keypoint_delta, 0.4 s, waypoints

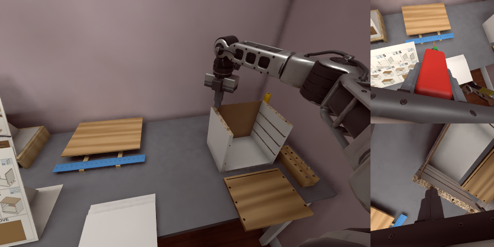R 129 332 537, 0 100 0, 83 0 -55, 0. L -439 140 159, 15 82 55, 96 0 -26, 42. Base. Head -25 39. Camera 1353, 0 63 78, 100 0 0

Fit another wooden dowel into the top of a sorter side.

R500507500 L500499500491500502511500497 B500500500 E500500
